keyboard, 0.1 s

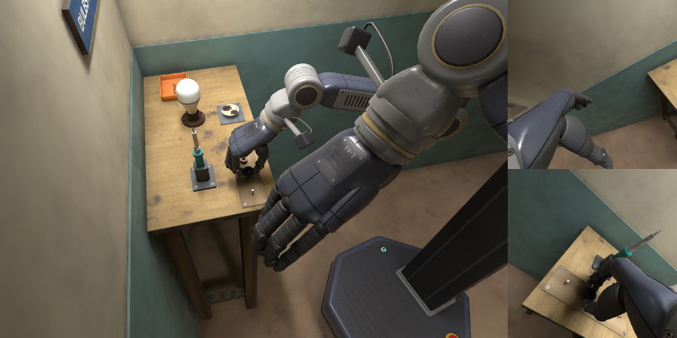R -15 588 462, 0 100 0, -97 0 -23, 17, tips 15 29 124, 24 60 126, 7 62 125, -9 41 58, -21 40 53. L 60 345 194, 0 100 0, 91 0 42, 96, tips 15 12 123, 21 -106 124, 4 -106 125, -13 -107 122, -28 -104 102. Base. Camera 619, 0 78 62, 100 0 0

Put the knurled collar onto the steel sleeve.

R> r2 w1 x15 ring -1 1 0 little 0 1 -1
